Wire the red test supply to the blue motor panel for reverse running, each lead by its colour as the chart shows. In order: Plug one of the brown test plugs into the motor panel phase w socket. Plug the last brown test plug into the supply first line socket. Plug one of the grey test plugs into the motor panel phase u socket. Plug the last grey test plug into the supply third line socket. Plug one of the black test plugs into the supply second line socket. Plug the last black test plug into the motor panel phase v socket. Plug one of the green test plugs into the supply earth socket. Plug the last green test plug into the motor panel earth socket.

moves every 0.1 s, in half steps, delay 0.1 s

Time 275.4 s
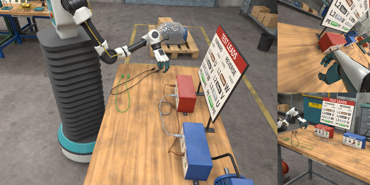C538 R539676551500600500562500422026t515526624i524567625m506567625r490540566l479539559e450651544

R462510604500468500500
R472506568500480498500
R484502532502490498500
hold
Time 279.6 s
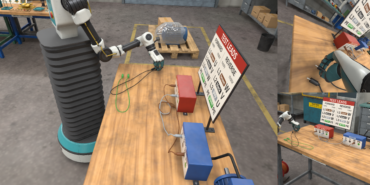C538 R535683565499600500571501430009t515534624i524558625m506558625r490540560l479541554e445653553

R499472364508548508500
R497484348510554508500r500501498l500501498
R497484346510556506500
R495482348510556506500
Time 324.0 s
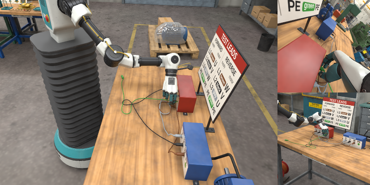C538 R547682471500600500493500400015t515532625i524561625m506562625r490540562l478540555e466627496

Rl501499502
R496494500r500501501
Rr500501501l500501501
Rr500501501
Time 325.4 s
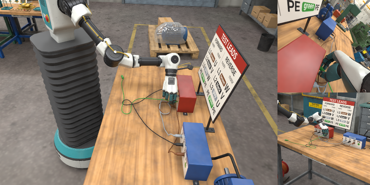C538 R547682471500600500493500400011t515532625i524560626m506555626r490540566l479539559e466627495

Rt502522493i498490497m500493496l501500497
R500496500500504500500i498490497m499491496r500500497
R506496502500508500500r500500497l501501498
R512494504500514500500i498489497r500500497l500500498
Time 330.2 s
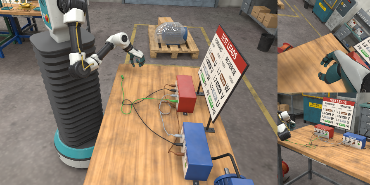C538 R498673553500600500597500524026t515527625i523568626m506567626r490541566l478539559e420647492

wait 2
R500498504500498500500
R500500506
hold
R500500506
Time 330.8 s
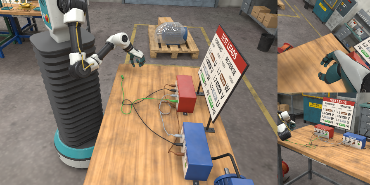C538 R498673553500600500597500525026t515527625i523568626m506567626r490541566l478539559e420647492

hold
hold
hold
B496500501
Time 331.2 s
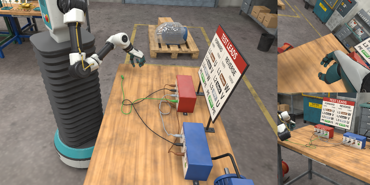C538 R498674553500600500597500525026t515527625i523568626m506567626r490541566l478539559e420648493

B484501504
B468502508
B454503511
B448503513
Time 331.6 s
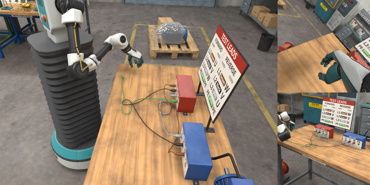C538 R490674550500600500596500527026t515527625i523568626m506567626r490541566l478539559e412647486

B449502512
B460502510
B476501506
hold
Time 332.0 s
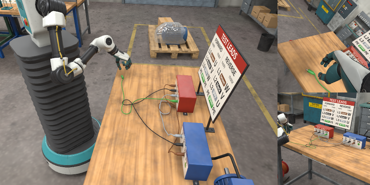C538 R474673541501600500595499530026t515527625i523568626m506567626r490541566l478539559e401648479

hold
hold
hold
hold
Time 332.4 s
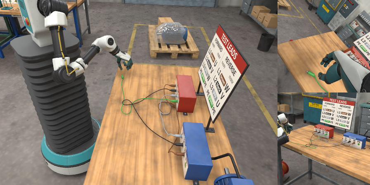C538 R477674544500600500595500530026t515527625i523568626m506567626r490541566l478539559e401648479

hold
hold
hold
hold
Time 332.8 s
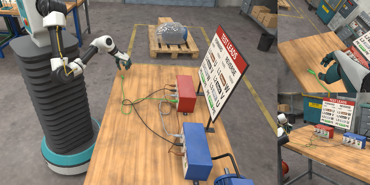C538 R476674543500600500595500530026t515527625i523568626m506567626r490541566l478539559e401648478

R500510508
R496522508
R492540512500498500500
R492552512
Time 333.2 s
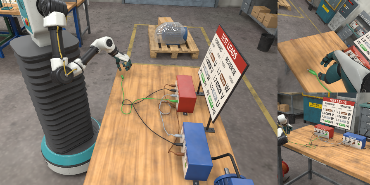C538 R475677544500600500595500530026t515527625i523568626m506567626r490541566l478539559e397650482

R492558512
R494556510500498500500
R496548508
R498538506
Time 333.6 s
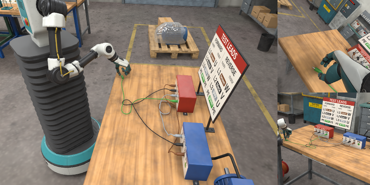C538 R474688545500600500595500531026t515527625i523568626m506567626r490541566l478539559e390653487

R500526504
R500516502
hold
hold
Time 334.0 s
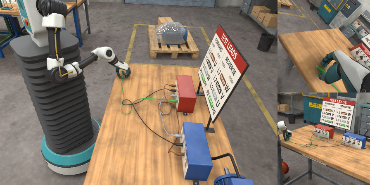C538 R474692545500600500595500532026t515527624i523568626m506567626r490541566l478539559e389653488

hold
Rt500505500i500494500m500494500
hold
Rt500506500i500493500m500494500
Rt500506500i500493500m500494500
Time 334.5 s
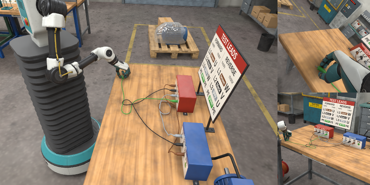C538 R474692545500600500595500532017t515530625i523562626m506561626r490541566l478539559e389653488

Rt500506500i500493500m500494500
Rt500507499i500493499m500494499
Rt500504499i500497499m500498499
Rt501510497i499496498m500497498l501500499
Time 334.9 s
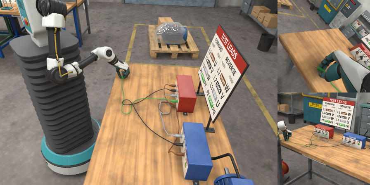C538 R474692545500600500595500532010t515531625i524556626m506557626r490541566l478539559e389653488

Rt501515495i499495497m500495497r500500497l501500497
Rt501517494i498493497m500494497
R500500502t501516495r500500497l501500497
R500486502t501515496r500500497
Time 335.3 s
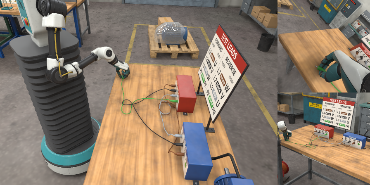C538 R474692545500600500595500532009t515533624i524557625m507557625r490541563l479539556e389653488

R500468500498502500500l500500498
R506440494498510500500r500500497l500500498
R514422484500522500500
R526430462500544500500r500501497l500501498
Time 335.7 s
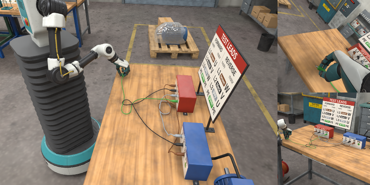C538 R475683544500600500597500526009t515533625i523557625m507557625r490540559l479540554e393652486

R538454444500564500500
R546474432498576500500
R548480430498578500500r499501498l500501499
R546480432498576500500
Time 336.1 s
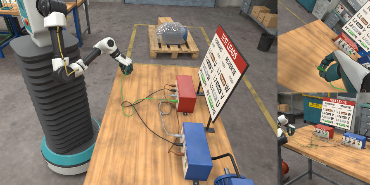C538 R483677532500600500599500483009t515533625i523557626m507557625r490542557l478541552e403649482

R542480436498572500500
R532484452498556500500
R522488468498538500500
R510494484498520500500
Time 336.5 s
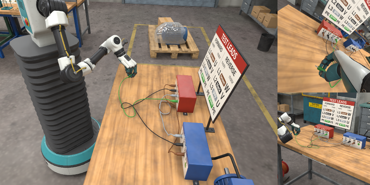C538 R489674522500600500585500448009t515533625i523557626m507557625r490542556l478541551e413646480

hold
hold
hold
hold
B499498499
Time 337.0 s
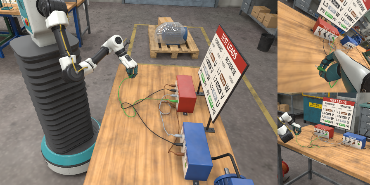C538 R490674521500600499583500445009t515533625i523557626m507557625r490542556l478541551e414646480

B497494498
B495489497
R500498498 B494484496
B492479495
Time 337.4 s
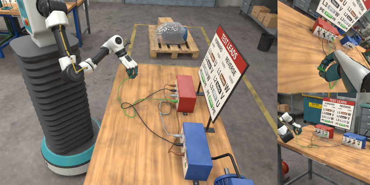C538 R490674518500600499583500444009t515533625i523557626m507557625r490542556l478541551e414646475

B490475493
B489471492
B488468491
B486464491
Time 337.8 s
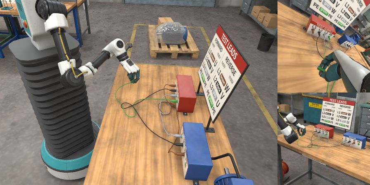C538 R494674504500600499582500443009t515533625i523557626m507557625r490542556l478541551e417646462

B484462490
B484460489
B484459489
B483457489
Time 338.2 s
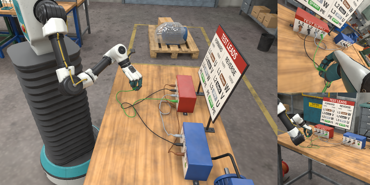C538 R497674484500600499580500440009t515533625i523557626m507557625r490542556l478541551e419646444

B482457489
B482456488
B483457488
B484458489
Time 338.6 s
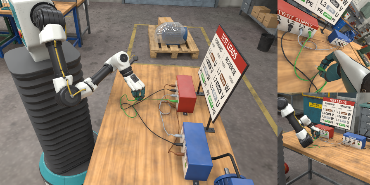C538 R501674462500600499578500438009t515533625i523557626m507557625r490542556l478541551e422646425

B484461490
B485462490
B486465490
B487468491
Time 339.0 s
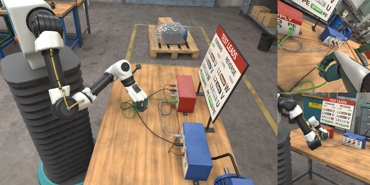C538 R503674441500600499576500435009t515533625i523557626m507557625r490542556l478541551e423646407

B488471492
B490475494
B492480495
B494484496
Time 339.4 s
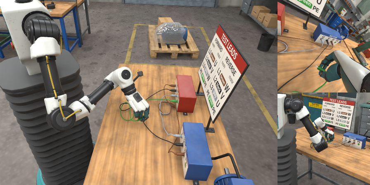C538 R505674426500600500575500434009t515533625i523557626m507557625r490542556l478541551e424646396

B496489497
B498494498
hold
Rt502515495i499493498m499493497r500501499l500500499
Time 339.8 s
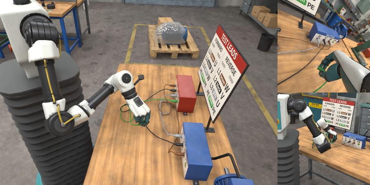C538 R505674421500600500574500433009t515533625i523557626m507557625r490542556l478541551e424646392

hold
hold
hold
R508498482500510500500
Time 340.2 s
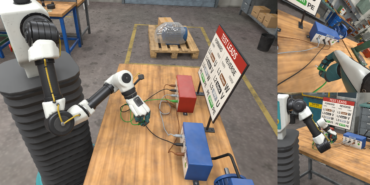C538 R505674422500600499574500433009t516534625i524558626m506557626r490543555l478541551e424646392

R520498458500524500500
R536498422500542500500
R548500394500556500500
R555500376500566500500
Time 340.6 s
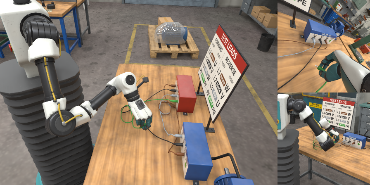C538 R509674412500600500562500421009t516534625i524558626m506557626r490543555l478541551e432634380

R559500370500570500500
R559498370500570500500
R559498374500568500500
R564508392498558498500
